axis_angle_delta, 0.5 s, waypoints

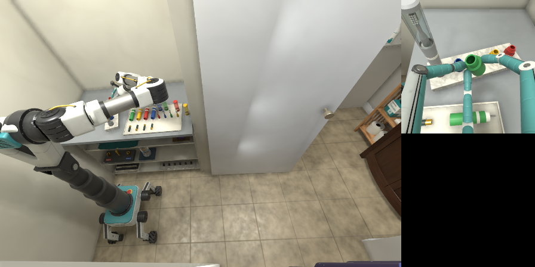R 521 -101 169, 8 78 -62, 86 -37 -35, 21, tips 0 -10 200, 28 15 200, -8 3 200. Base. Camera -407 -776 998, 59 6 -81, -2 -100 -9

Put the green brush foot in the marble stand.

position: 2.9 9.1 -7.1; rotation: 0.03 0.86 -0.51 29.6; gripper: 0.6; thumb: 0.0 0.1 0.0; index: -0.8 -0.5 -0.2; middle: 0.3 0.1 -0.1
